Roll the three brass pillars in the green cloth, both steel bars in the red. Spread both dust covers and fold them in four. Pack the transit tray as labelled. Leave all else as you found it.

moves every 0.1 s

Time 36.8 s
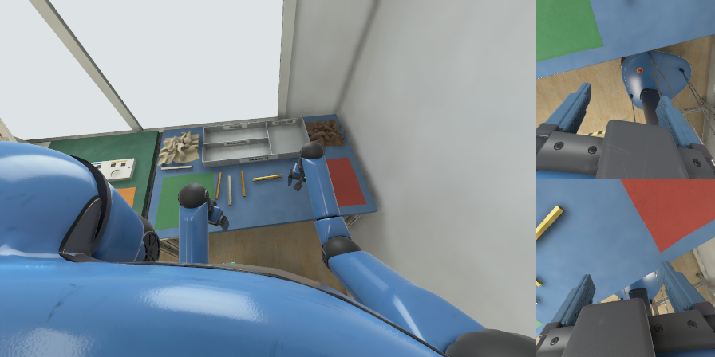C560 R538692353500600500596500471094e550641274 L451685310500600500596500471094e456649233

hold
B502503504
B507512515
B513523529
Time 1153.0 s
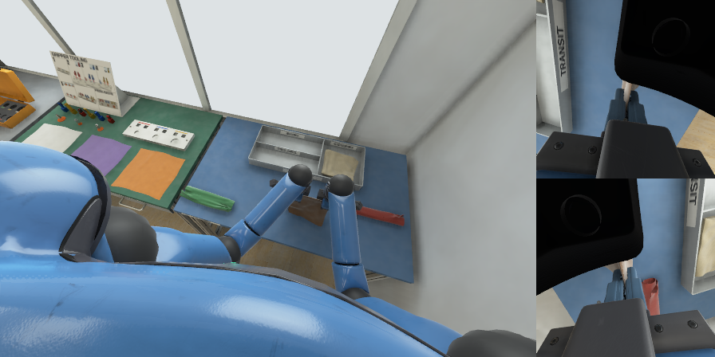C560 R560692334507597521528478593007e557652244 L531692343507597521472522407007e471650277

R502481507511500496500 L501481506511500497500
R503481508511500496500 L502482508511500497500
R504482510512500497500 L503483510512500496500
R504484512511500497500 L503484512511500496500
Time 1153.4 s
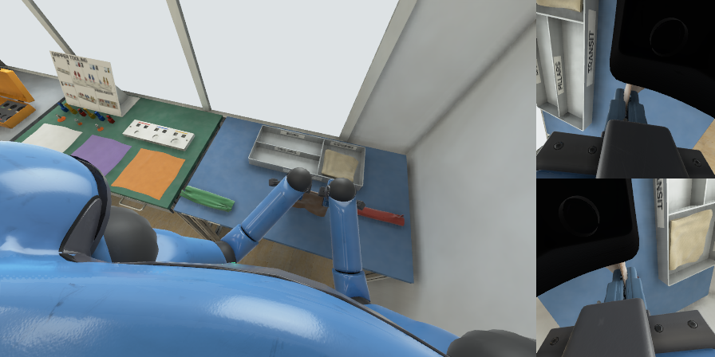C560 R561684338511592538526461588007e557653240 L532684347512592538473540412007e468651273

R504485513511500496500 L504485514511500497500
R505486515511500496500 L504486515511500497500
R505488515510500497500 L504488515510500497500
R504490513508500498500 L503490513508500498500
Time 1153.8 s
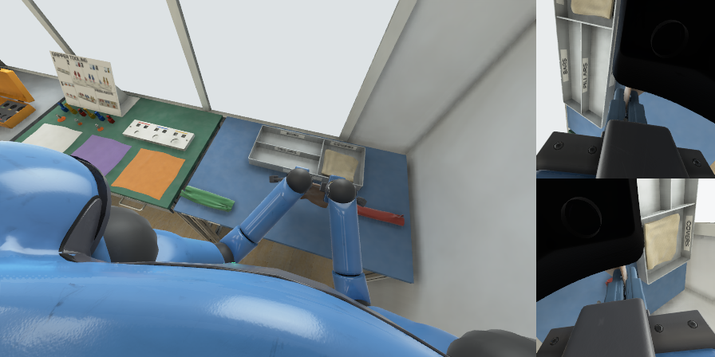C560 R563678345516585551524447581007e557653239 L534678353516585551475553419007e468652272

R503492510507500498500 L503492510506500498500
R503494507505500498500 L502494507505500498500
R502497504 L500497504
R501498502501500500500 L500499502
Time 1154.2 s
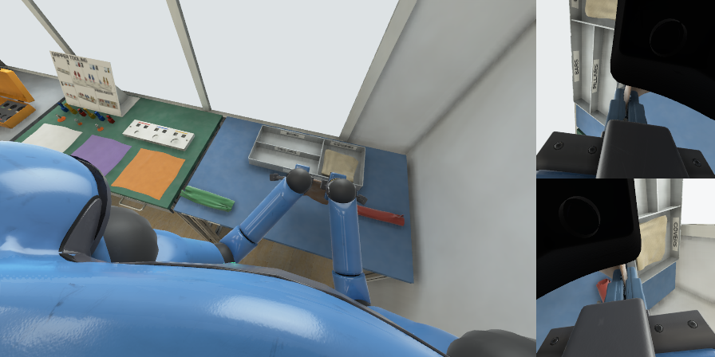C560 R564676347517581556523442578007e557653239 L535676356518581556476558422007e467652272

R500500500501500500500 L500499501501499500500
hold
L499500499500500500500
hold
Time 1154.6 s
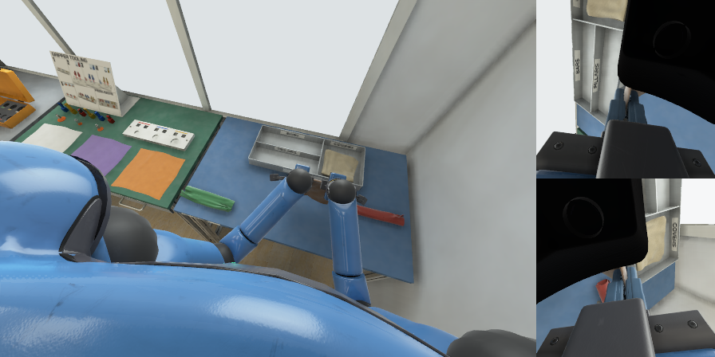C560 R564676347517581556523441578007e557653238 L535676356517581556477559423007e467652272

hold
L500500500
hold
hold
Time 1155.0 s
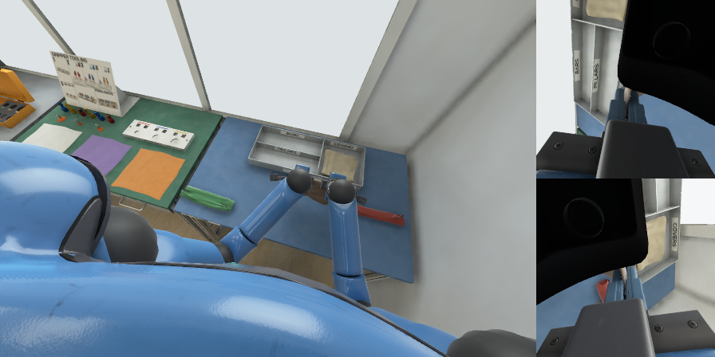C560 R564676347517581556523441578007e557653238 L535676356517581556477559422007e467652272

hold
hold
hold
hold
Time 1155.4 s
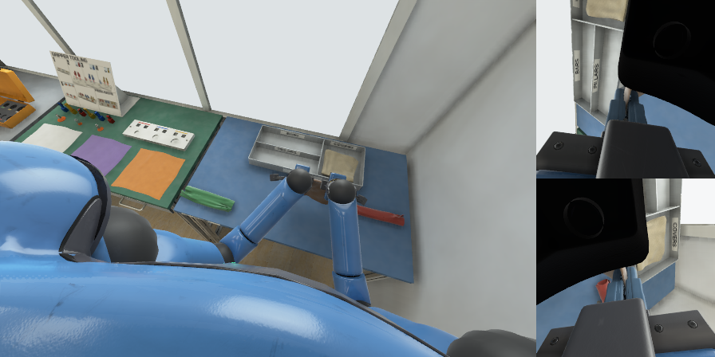C560 R564676347517581556523441578007e557653238 L535676356517581556477559422007e467652272

hold
hold
hold
hold
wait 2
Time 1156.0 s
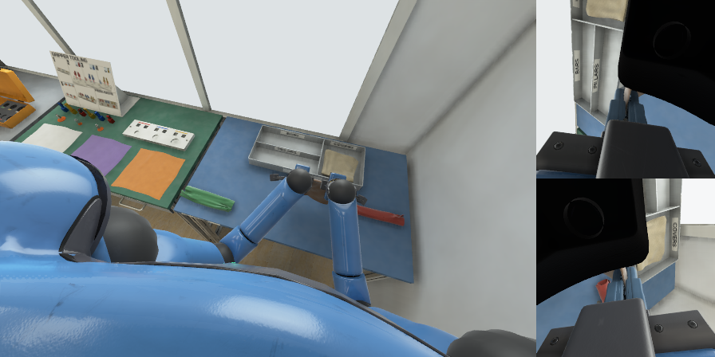C560 R564676347517581556523441578007e557653238 L535676356517581556477559422007e467652272

B504496500
B510489500
R502500501 B518480500
B524473500
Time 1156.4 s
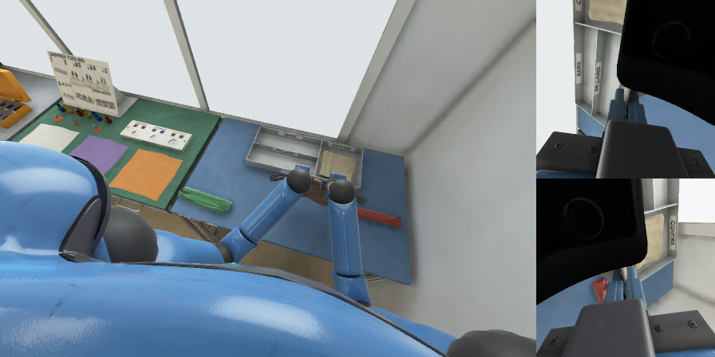C559 R565676348518581556523441578007e559653239 L536676356518581556477559423007e470652273

B529468500
B532464500
B533463501
B532465501
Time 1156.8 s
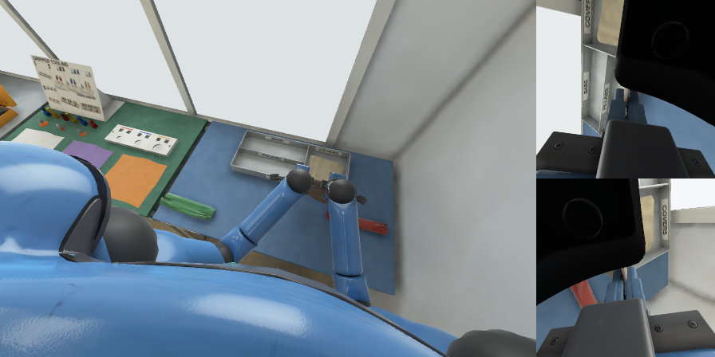C560 R564677347517581556523441578007e556653238 L535676356517581556477559422007e467652272

B529469500
B524474500
B517481500
B510489500
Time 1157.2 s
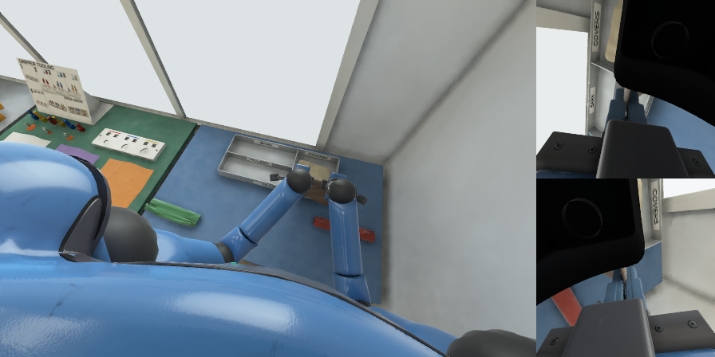C560 R563677347517581556523442578007e556653238 L534676356517581556477558422007e466652271

hold
hold
hold
hold
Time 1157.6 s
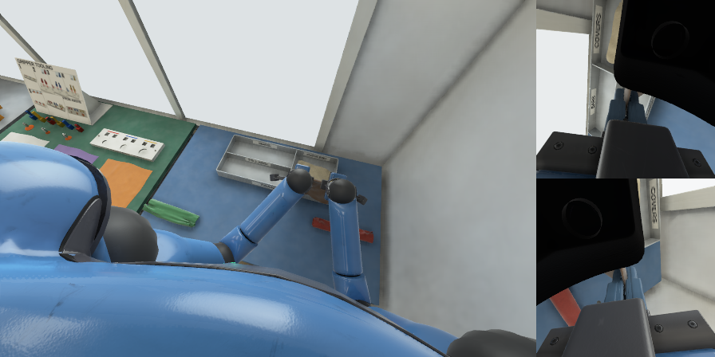C559 R564676348517581556523441578007e558653239 L535676356517581556477559423007e468652272

hold
hold
hold
hold
